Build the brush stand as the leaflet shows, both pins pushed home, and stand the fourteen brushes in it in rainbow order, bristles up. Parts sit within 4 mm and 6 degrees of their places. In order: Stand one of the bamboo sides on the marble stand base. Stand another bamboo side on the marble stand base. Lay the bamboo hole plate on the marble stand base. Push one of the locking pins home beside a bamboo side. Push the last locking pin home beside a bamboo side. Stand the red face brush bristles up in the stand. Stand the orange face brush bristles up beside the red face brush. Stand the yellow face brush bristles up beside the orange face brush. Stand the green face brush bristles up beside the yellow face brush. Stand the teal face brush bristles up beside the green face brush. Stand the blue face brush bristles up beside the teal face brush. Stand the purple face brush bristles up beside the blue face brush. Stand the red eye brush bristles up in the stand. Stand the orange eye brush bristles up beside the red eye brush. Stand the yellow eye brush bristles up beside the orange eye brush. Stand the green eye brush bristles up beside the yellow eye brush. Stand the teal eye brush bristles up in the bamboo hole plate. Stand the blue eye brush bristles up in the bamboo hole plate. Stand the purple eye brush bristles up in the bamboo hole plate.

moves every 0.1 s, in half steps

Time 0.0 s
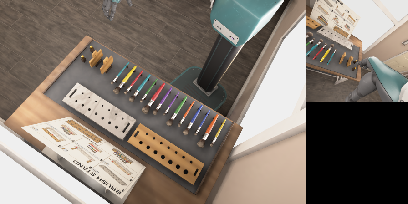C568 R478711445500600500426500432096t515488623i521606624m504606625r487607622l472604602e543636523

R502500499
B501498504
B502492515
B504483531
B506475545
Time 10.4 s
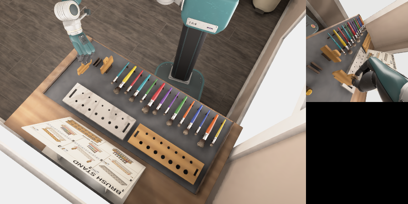C568 R438734393470591472580508440000t515535624i516554626m506544566r490541559l479541553e454676492

R470502400503502527500
R472502406502502525500
R474504418503502522500
R482516441501502516500
R490526463502500512500
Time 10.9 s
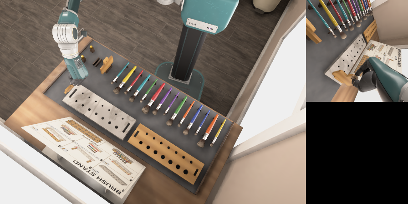C568 R429736367451584476575527440000t515535624i516554626m506544566r490541559l479541553e445683470

R497526484
R501518497
R501508504
R503502501498500501500
hold
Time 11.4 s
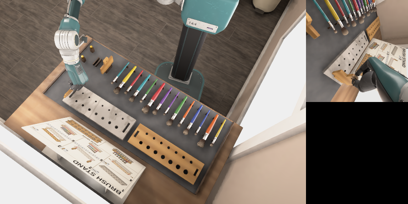C568 R428741365448582476575530440000t515535624i516554626m506544566r490541559l479541553e445684468

hold
hold
hold
R503498503
hold
R503498503
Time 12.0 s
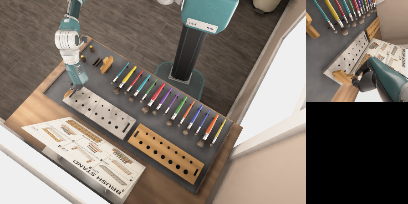C568 R428741365448582476575530440000t515535624i516554626m506544566r490541559l479541553e445684468

hold
hold
R504502501503500501500
R508508499504498501500
R508510497503498501500
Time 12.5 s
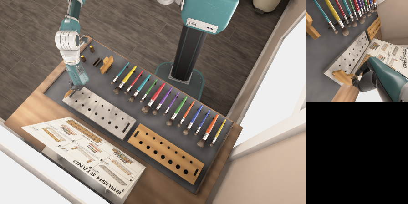C568 R429742365448583477575531441000t515535624i516554626m506544566r490541559l479541553e445685467

R508506497
R508504499
R506502500
R501500504495498491500
R495496510490496482500
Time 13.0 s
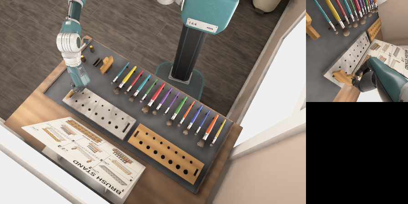C568 R430743364450583476576529442000t515535624i516554626m506544566r490541559l479541553e445685467

R486494515486496477500
R483494518483496474500
R481496519484494472500
R479498518487494473500
R483500512492496475500
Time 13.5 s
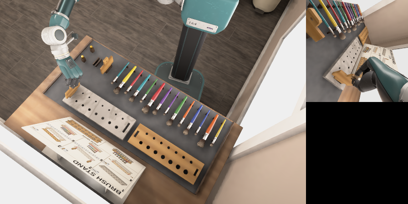C568 R426743368469588464582505442000t515535624i516554626m506544566r490541559l479541553e446683472

R488500508498498482500
R493502498506500485500
R494504489511500490500
R496506487513500494500
R497508491511500494500
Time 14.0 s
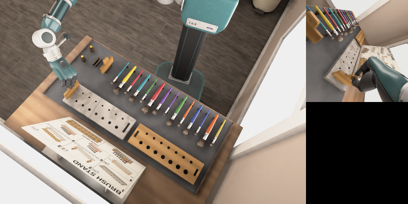C568 R422744367483593467582494443000t515535624i516554626m506544566r490541559l479541553e444686466

R499508496
R499506498
hold
R503500501
hold
hold
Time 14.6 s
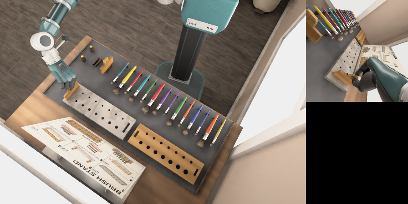C568 R422746367485594469582494443000t515535624i516554626m506544566r490541559l479541553e444687463

Rt500503499i501496499
Rt501500500i500499500
R503498501t500499500i500501500
Rt500498500i499501500
Rt500498500i499503500
Rt500498500i499505500
Rt501495500i499514499m500500503r500500502l500500502
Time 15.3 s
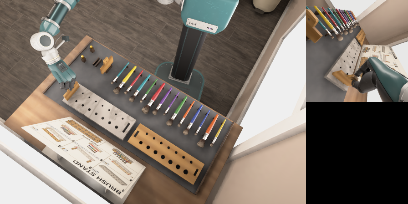C568 R422746367485594469582494443002t514532625i516553626m506544566r490541559l479541553e444687463

Ri499513499m500500506
Rt500498500i499506499m500500506
Rt500502500m500500504r500500502l500500502
Rt500503500i500498500m500500502
Rm500500502r500500502
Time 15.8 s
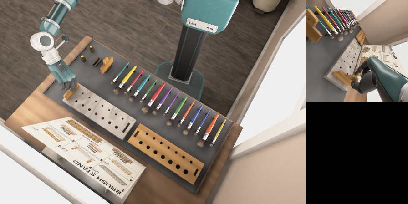C568 R422746367485594469582494443010t515529625i515564626m506543572r490541562l478541556e444687463

Rr500500502l500500502
hold
Rr500500502l500499501
R503488501
R503470503r500500502
R507448508r500499501l501499501
R515428514
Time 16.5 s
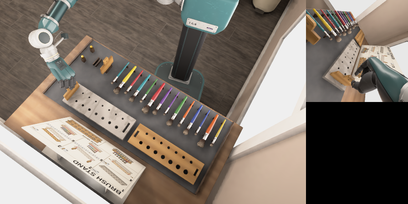C568 R422740367485594469582494443008t515530625i515563626m506543574r490540566l478540559e444686465

R534436531t500497500i500504500
R557466557
R574490574
R579502579e533474590
R581506576499502498500e540478586
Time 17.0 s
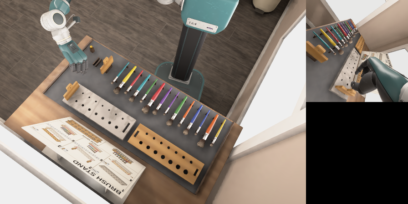C568 R435732380485594469582495443012t515527625i516566625m506543574r490540566l479539559e450678483

R580506574e545474582
R578508575e549470576
R572506569
R559508556
R543516540
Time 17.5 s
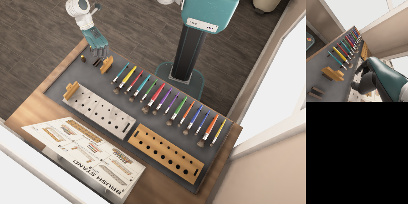C568 R456734400485594469581494442012t515527625i516566626m506543574r490540566l479539559e463671503

R527522525499500498500
R512520511
R504514501
hold
R502500499
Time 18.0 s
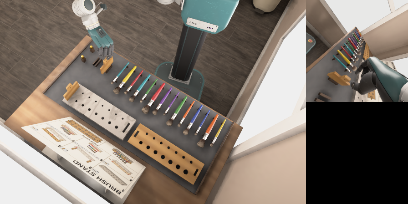C568 R459738404485594468581493442012t515527625i516566626m506543574r490540566l479539559e465671505

hold
hold
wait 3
R501500497
hold
R501500497
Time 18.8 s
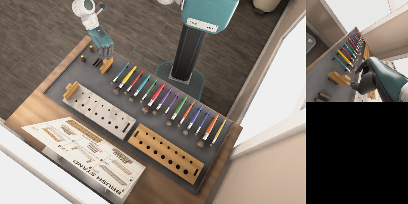C568 R459738404485594468581493442012t515527625i516566626m506543574r490540566l479539559e465671505

hold
hold
R502514499
R503530497
R503538497
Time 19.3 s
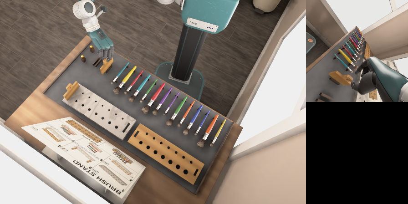C568 R459742403485594469581493442012t515527625i516566626m506543574r490540566l479539559e464671504

R501534497
R502526499500502500500
R502518499
hold
hold
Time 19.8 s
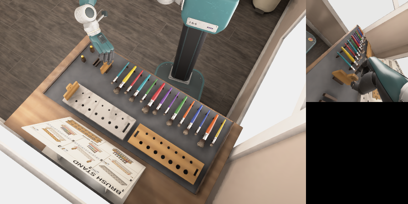C568 R459748403485594469580493441012t515527625i516566626m506543574r490540566l479539559e462672502

hold
Rt500507500i500495500
hold
Rt500506500i500495500
Rt500506500i500494500
Rt500505500
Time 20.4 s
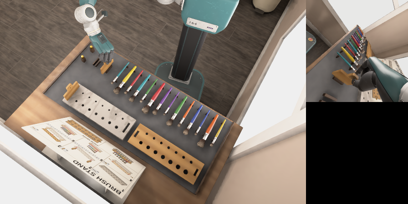C568 R459747403485594469580493441000t515536625i516559626m506543574r490540566l479539559e462672502

Rt500506500i501494500
Rt500503500
Rt500505498i501494498m500500499r500500499
Rt501507497i501493497m500500497r500500497l500500497
Rt501510497i501491497
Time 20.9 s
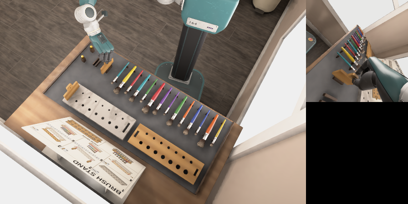C568 R459747403485594469580493441000t515538625i516557626m506543572r490540564l479539558e462672502

R502500499m500500497r500500497
Rm500500497r500500497l501501498
Rm500500497l501501498
hold
Rm500500497r499501498l500501498
R502490499
R503472501
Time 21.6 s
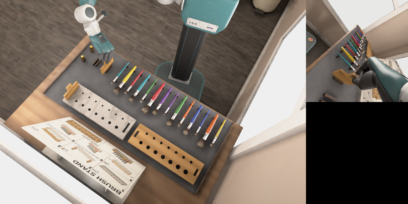C568 R459747403485594469580493441000t515538625i516557626m506544567r490541559l479541553e462672503

R504450494501500502500r500501499
R509430484501500504500
R521436461500500506500
R533466430502500512500
R542492406503502514500
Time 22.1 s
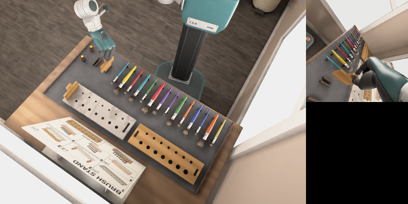C568 R463733395480593469581498441000t515538625i516557626m506544566r490541559l479541553e460671499

R543500397503502514500
R546502398501502515500
R546502400501502516500
R546502400501502516500
R544500401501502516500
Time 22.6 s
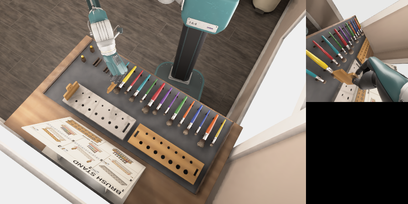C568 R474734367468591472580510441000t515538625i516557626m506544566r490541559l479541553e445683470

R544500401501502515500
R544500401501502515500
R545502402501502516500
R545502402501502516500e521532368
R545504407503502514500e527516379
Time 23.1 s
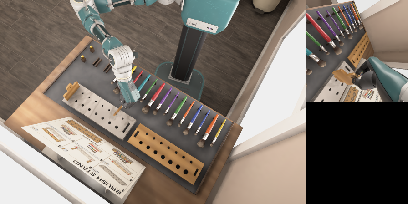C568 R485735340456586475577522440000t515538625i516557626m506544566r490541559l479541553e445697433

R541504416503500514500e532512394
R534510433502500512500
R524520454501500508500
R513526475
R506524492
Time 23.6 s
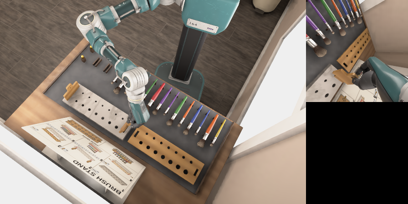C568 R492740324448583477574530440000t515538625i516557626m506544566r490541559l479541553e453701413

R502514499
hold
R503500501
hold
hold
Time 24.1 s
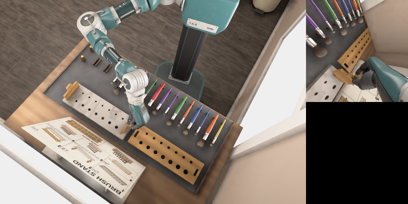C568 R492742323448582477574530440000t515538625i516557626m506544566r490541559l479541553e453701413

hold
hold
hold
R503498503
hold
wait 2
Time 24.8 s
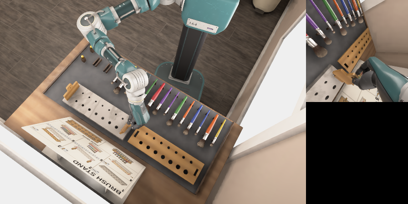C568 R492742324448582477574530440000t515538625i516557626m506544566r490541559l479541553e453701414

R504502501501498502500
R506504498503496501500
R506506498
R506506498
R508504499
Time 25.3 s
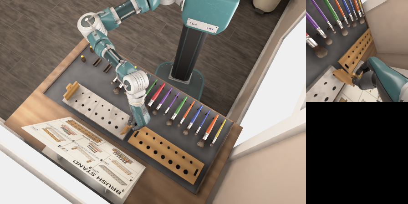C568 R493743323448583477575531442000t515538625i516557626m506544566r490541559l479541553e453702413

R507502502497500499500
R500500506493498492500
R493498511490496484500
R484496516486496477500
R483498518483494474500
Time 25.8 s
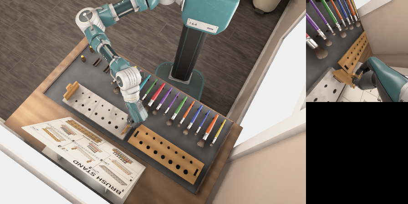C568 R491743325460586468580515442000t515538625i516557626m506544566r490541559l479541553e450703420

R479498520484494472500
R480498517487494473500
R484500514492496477500
R487504506500498481500
R490506497508500485500
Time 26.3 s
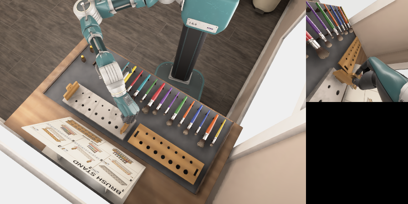C568 R487744328479590461582494444000t515538625i516557626m506544566r490541559l479541553e447704434

R492506490511500490500
R496506489512500492500
R497508492509500495500
R499508496
R499506498502500499500
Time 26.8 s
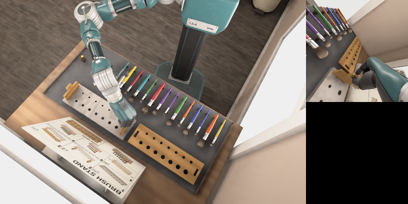C568 R485746325485594468582493443000t515538625i516557626m506544566r490541559l479541553e448705430

hold
hold
Rt502509498r500501500
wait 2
Rt502507498i501493498
Rt501502499i501498499
Rt500499500i500501500
Rt500499500i500501500
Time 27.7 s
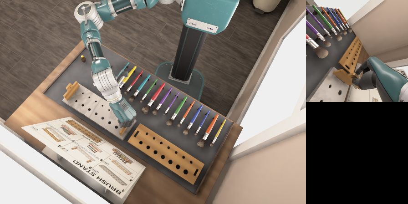C568 R485747325486594469582493443000t515537625i516558626m506544566r490542559l479541553e448705430

Rt500498500i499502500
Rt500498500
Rt500494500i499505500m500500501r500499501l500500501
Rt500494499m500500504r500498503l500498503
Ri500503499m500500505r500499505
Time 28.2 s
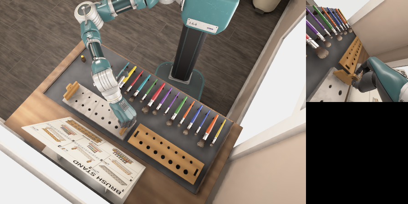C568 R485747325486594469582493443007t514531625i515563626m506544569r490540561l478540555e448705430

Rm500500505l501498503
Rt501500500m500499503r500501503l501499502
Rm500500502r500500502l500500502
Rm500500502r500500502
Rl500500501
Rl500500501
Ri500499500
R503498501
R503494501
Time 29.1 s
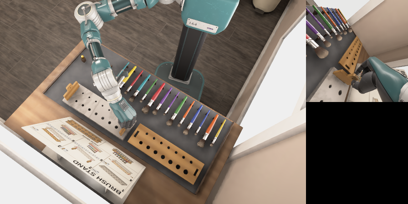C568 R485747325486594469582493443007t515531625i516563625m507543574r490541566l478539559e448705430

R503480501
R503460501
R508438499500504500500
R516428497499510498500t500497500i500503500e496472489
R526448489501522496500t500491500i500509500
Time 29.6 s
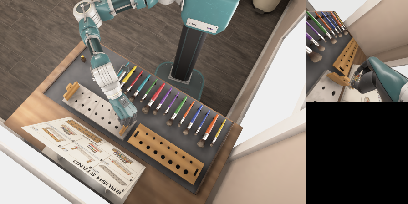C568 R486735325485594469580493440008t515530625i516563625m507543574r490541566l478539559e447701428

R535480484504532492500t500486500i500514500
R542500480503536490500t500484500i499517500
R542504480501538491500t500483500i499517500
R542504481501538491500
R542504481503536490500
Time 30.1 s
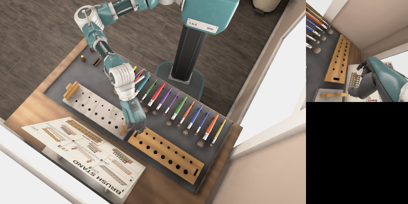C568 R496733320484596477556490418042t515508625i515587625m507543574r490541566l478539559e450702420

R540504480503536490500
R540504480503538490500
R542504481503538490500
R542504481502536493500
R540504480502536493500
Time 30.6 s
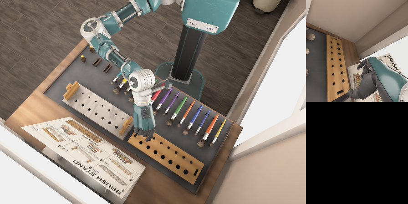C568 R507735315486598486524489404045t515505625i515588625m507543574r490541566l478539559e457706408

R540504480503536490500
R540506482503536490500
R540506482504536492500
R540504482504536492500e543504452
R540504480503538490500e547502450
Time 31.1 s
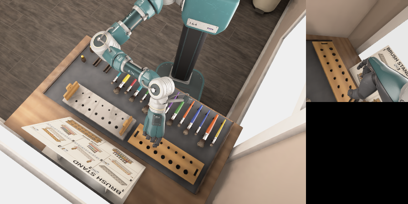C568 R517737309490599493490492401045t515505625i515588625m507543574r490541566l478539559e468709395

R540504480501538491500
R540504482502536493500
R540504482504536492500
R540510482503534490500
R534526482502530493500
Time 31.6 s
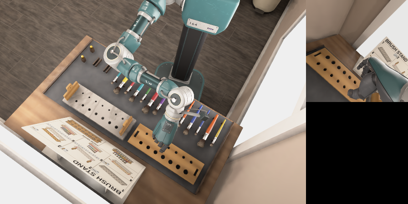C568 R526738305496600498459497409045t515505625i515588625m507543574r490541566l478539559e482711383

R526544485503526495500
R516554490501516497500
R507550496499506498500
R502538499e502514506
R502522499e501504502
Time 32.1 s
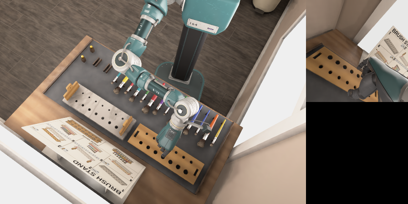C568 R531751302500600500445500416045t515505625i515588625m507543574r490541566l478539559e488716382

R502510499
hold
hold
hold
hold
R504514501
